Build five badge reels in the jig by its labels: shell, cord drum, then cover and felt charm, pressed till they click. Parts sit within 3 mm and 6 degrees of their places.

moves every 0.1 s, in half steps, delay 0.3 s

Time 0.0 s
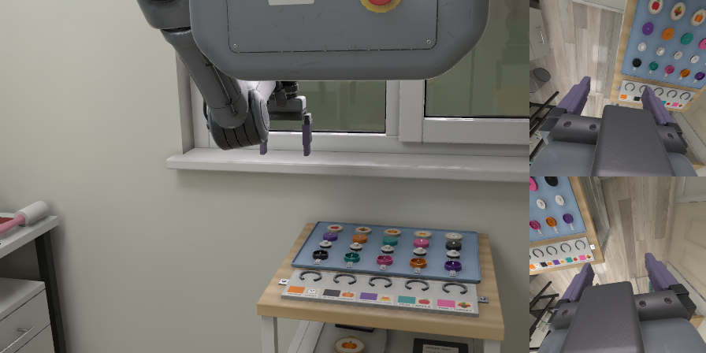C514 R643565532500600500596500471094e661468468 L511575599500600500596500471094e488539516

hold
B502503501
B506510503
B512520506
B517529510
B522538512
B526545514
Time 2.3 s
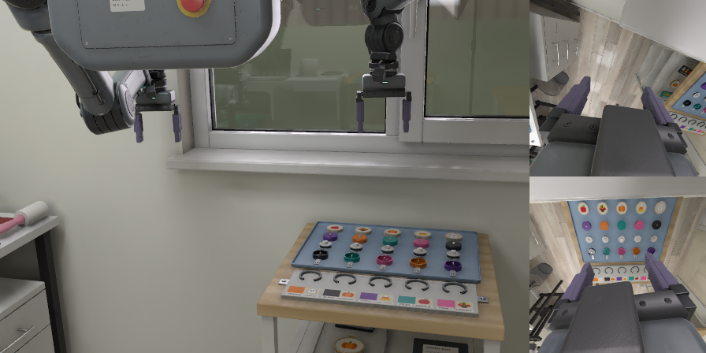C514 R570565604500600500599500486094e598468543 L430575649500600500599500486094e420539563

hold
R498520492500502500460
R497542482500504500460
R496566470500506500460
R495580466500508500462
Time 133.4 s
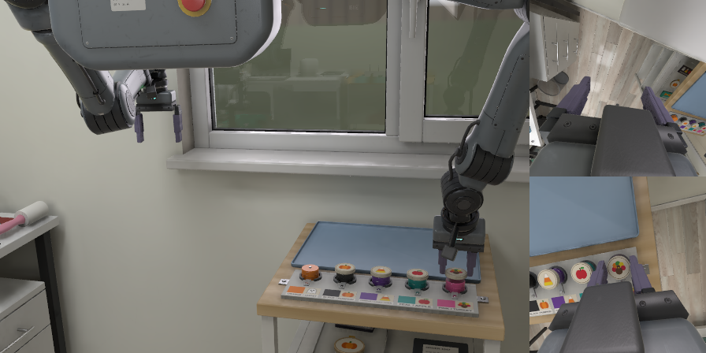C514 R595626539512591540595500470042e611492493 L430575649500600500599500486094e420539563

R500516500
R500516498
R500514498498500498516
R500508500
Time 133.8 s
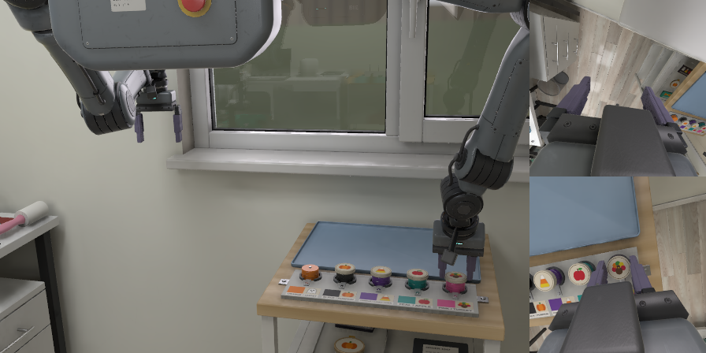C514 R595628539512591541595501470042e611494495 L430575649500600500599500486094e420539563

R500500500
hold
R502496502
hold
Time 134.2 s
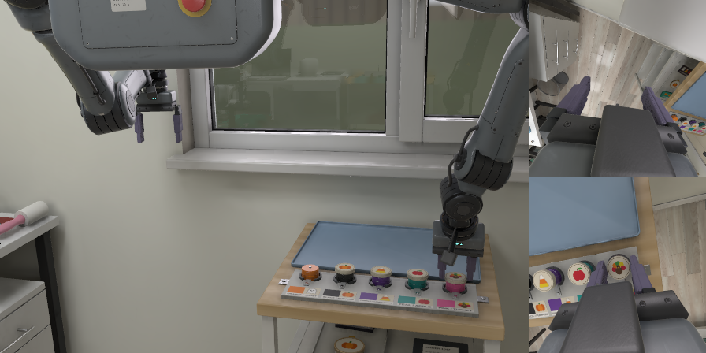C514 R595629539513591540595500470051e611494495 L430575649500600500599500486094e420539563

hold
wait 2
R500484500
R501470506
R510476533
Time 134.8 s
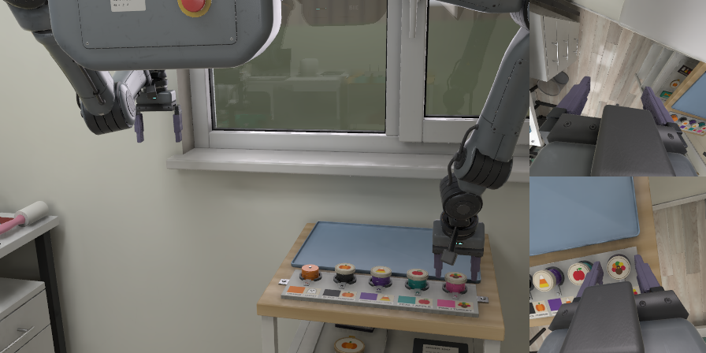C514 R595628539513591540595500470058e611494495 L430575649500600500599500486094e420539563

R518490562498500500500
R522498583496500503500
R526504591
R530506592496500501500
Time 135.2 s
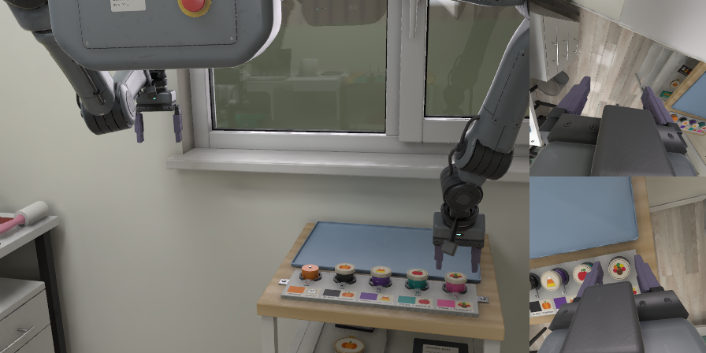C514 R596624542513591540595500470058e611491493 L430575649500600500599500486094e420539563

R529506594494500501500e490520555
R527506595e486524564
R529506594496500501500
R528508592496500501500
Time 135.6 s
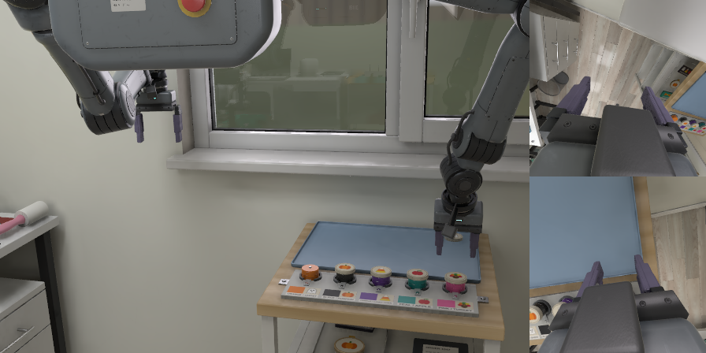C514 R602624561512592538595500470058e610494501 L430575649500600500599500486094e420539563

R528508592496500501500
R527506595496500501500
R526506593496500501500
R525508587
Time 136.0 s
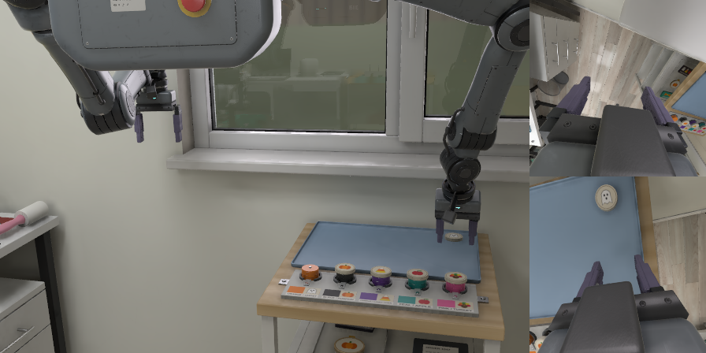C514 R609626582511593535595500470058e607500514 L430575649500600500599500486094e420539563

R523510577
R517514556
R513516534
R507512513
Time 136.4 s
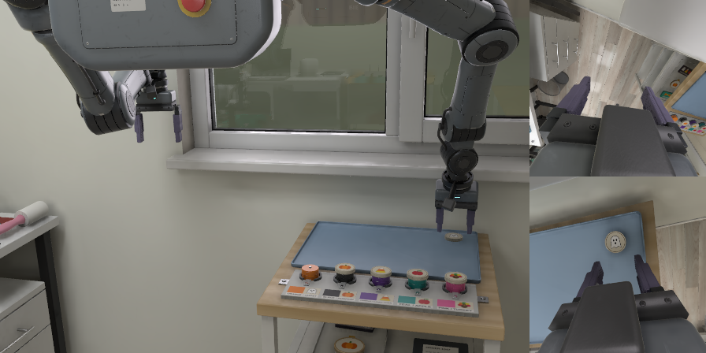C514 R614628603510594533595500470058e598507530 L430575649500600500599500486094e420539563

R503506504
hold
hold
hold
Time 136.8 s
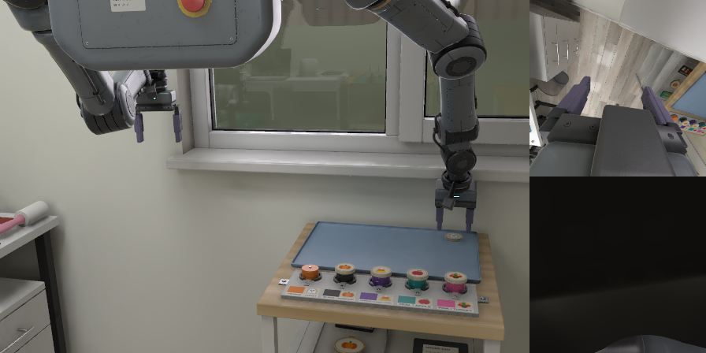C514 R617631612510594532595500470058e589513538 L430575649500600500599500486094e420539563

R502516498
R502530498500500500478
R498524498
R500510500
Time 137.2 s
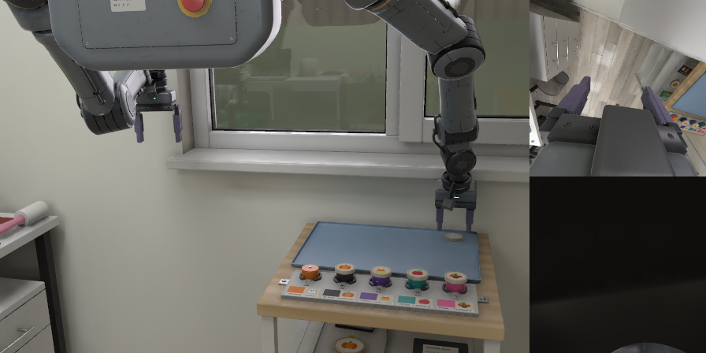C514 R617631612510594533595500470058e589513539 L430575649500600500599500486094e420539563

hold
hold
hold
hold
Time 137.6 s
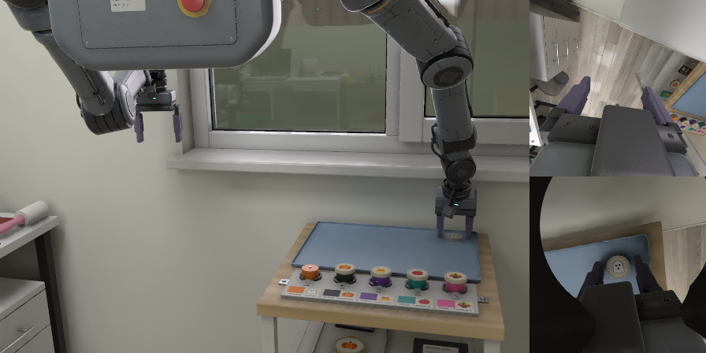C514 R617635611510594533595500470049e584518540 L430575649500600500599500486094e420539563

hold
R500500500500500500497
hold
hold
R500484500
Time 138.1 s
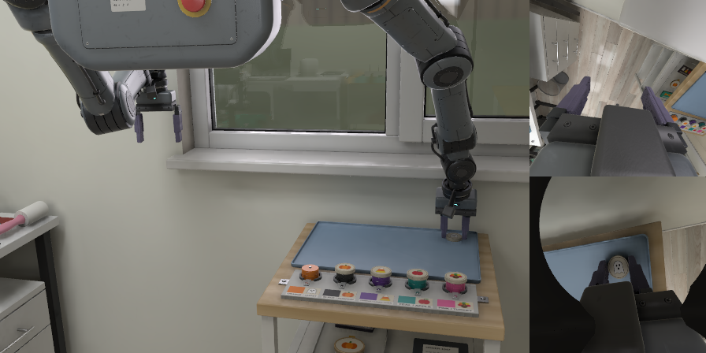C514 R617635611510594533595500470038e584518540 L430575649500600500599500486094e420539563

R495470497e536464487
R473470485e550456474
R437480468e551460459
R415488453e545470457
R407492453e533478459
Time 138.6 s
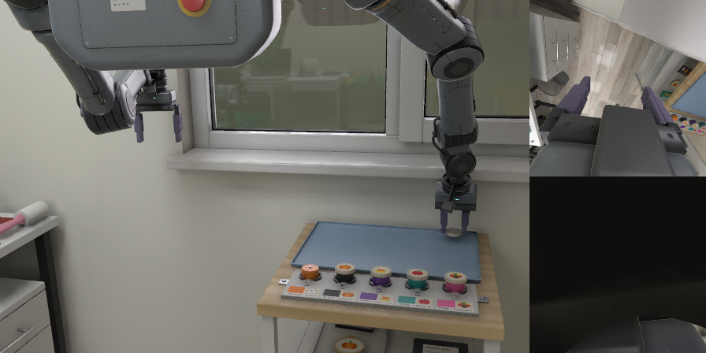C514 R616631611511594533595500470037e588514539 L430575649500600500599500486094e420539563

R403494452e524486465
R403494450e516490477
R405494449
R405494449500498500500
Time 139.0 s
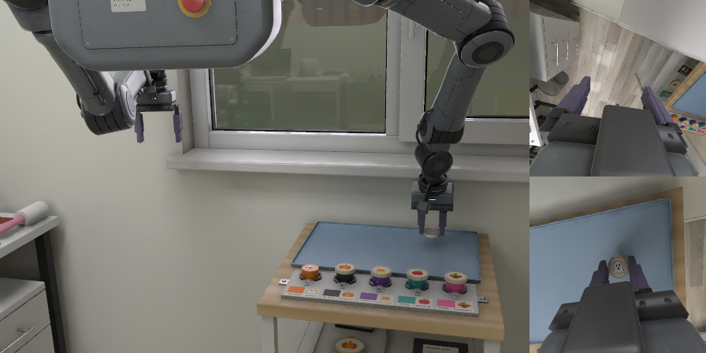C514 R598628601511594533595500470037e598507530 L430575649500600500599500486094e420539563

R406494449
R405494451
R405494451e494510501
R405494449e491514506
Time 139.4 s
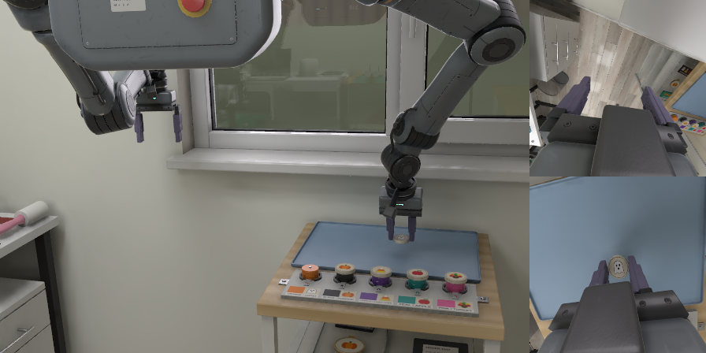C514 R576627590511594533596499470037e601506525 L430575649500600500599500486094e420539563

R406494449e487520509
R406496449e483526509
R405494451e478530512
R407494451e474534513
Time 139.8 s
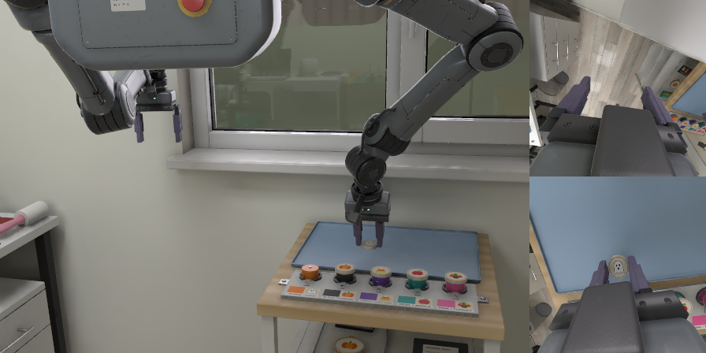C514 R555625578511594533596500471037e600508524 L430575649500600500599500486094e420539563

R409496451e470536514
R416498455
R437506468
R461512479
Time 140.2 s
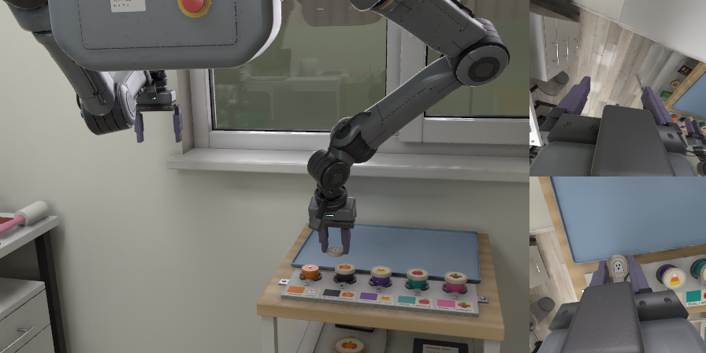C514 R535624567510594533596500471037e595515527 L430575649500600500599500486094e420539563

R484510491
R496506499
R500502502500498500505
hold
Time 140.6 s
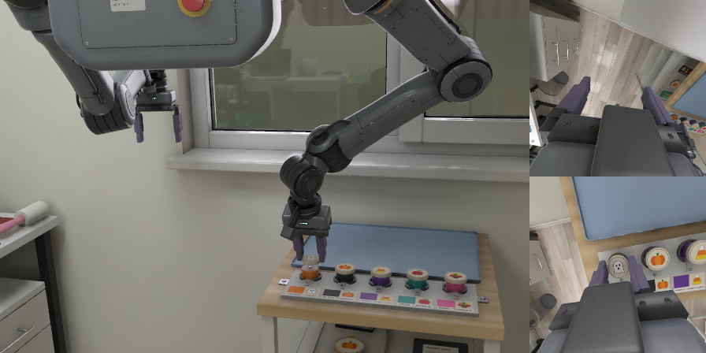C514 R522625561510594533596500471039e588522529 L430575649500600500599500486094e420539563

hold
hold
R500500500
hold
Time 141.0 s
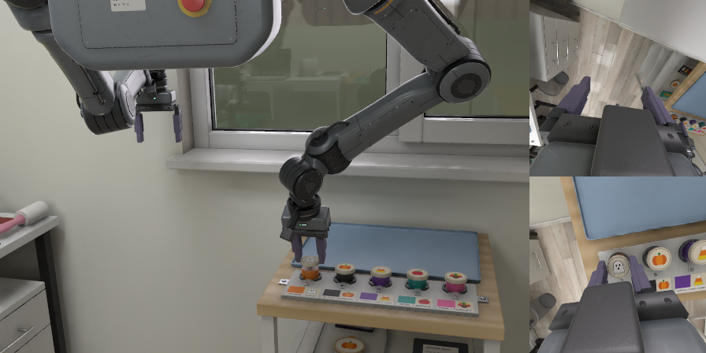C514 R522626561510594533596500471042e588523529 L430575649500600500599500486094e420539563

hold
R500506500
R500512500
R500512500
R500510500
R500512498
R502516498
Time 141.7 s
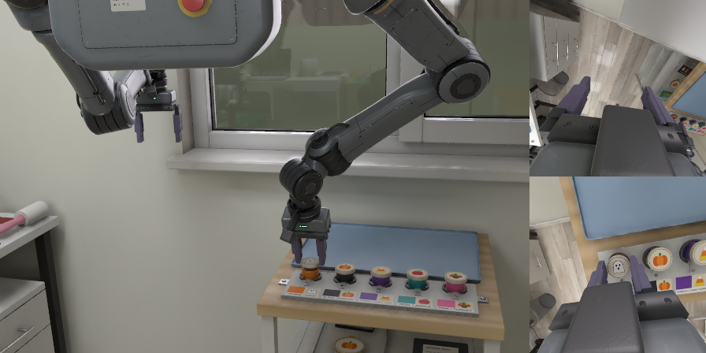C514 R522627561510594533596500471042e587523529 L430575649500600500599500486094e420539563

R501516496
R501514496498500500516
R502508498
R500500500
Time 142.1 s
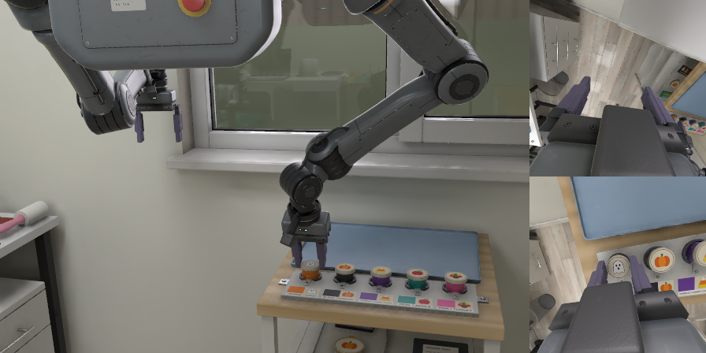C514 R522629561510594533596500471042e587523530 L430575649500600500599500486094e420539563

R500498500
hold
hold
hold
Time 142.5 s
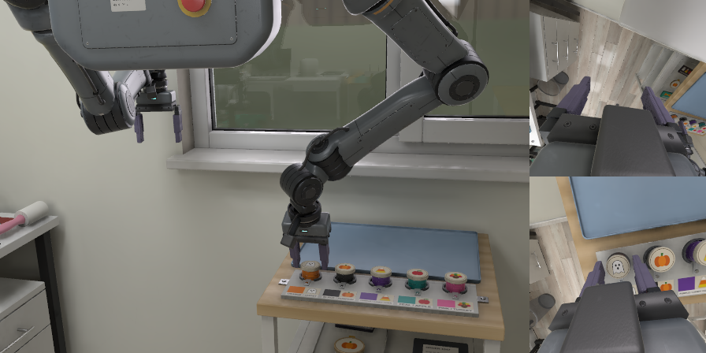C514 R522629561510594533596500471058e587524529 L430575649500600500599500486094e420539563

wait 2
R500484500e505492503
R500468500498500500536e512488498
R504452497489500504500e517492484
R510442490477500509500e519492482
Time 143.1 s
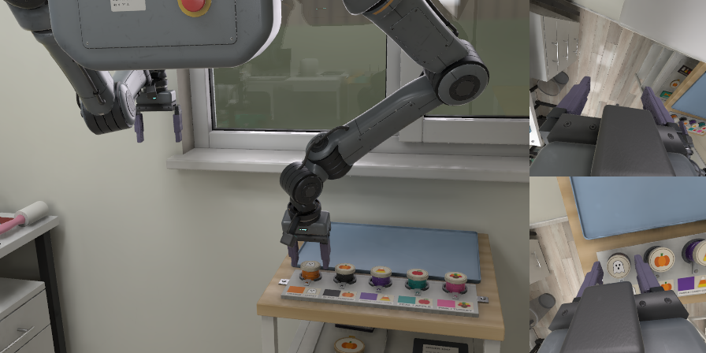C514 R522629561510594533596500471058e587523529 L430575649500600500599500486094e420539563

R526440479473500507500e522480488
R539444470471500508500
R539460470471500508500
R533474473471502508500
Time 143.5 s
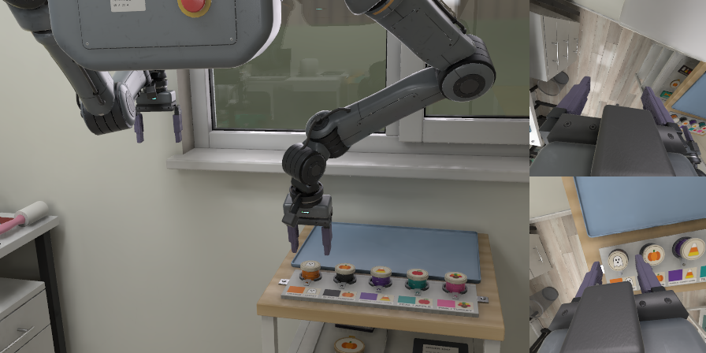C514 R523619560506597524596501472068e590521527 L430575649500600500599500486094e420539563

R517486484480502504500
R505496495492500502500
hold
hold
